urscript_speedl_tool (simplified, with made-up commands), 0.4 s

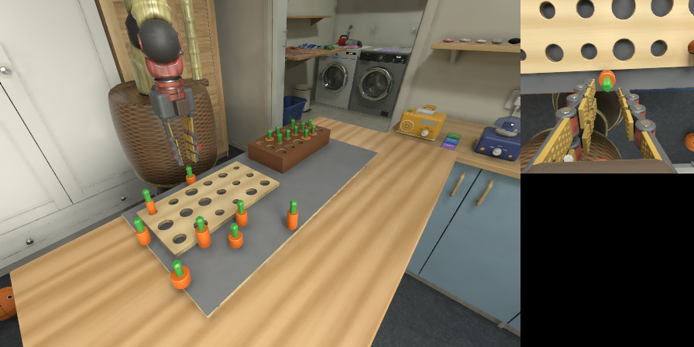R -215 314 570, 0 100 0, -68 0 -73, 29. Camera 419, -1 55 83, 100 2 0

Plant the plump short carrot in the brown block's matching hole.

speedl(in_tool([0.002, -0.002, 0.070, 0.00, -0.01, 0.00]), a=5)
rq_move(255)
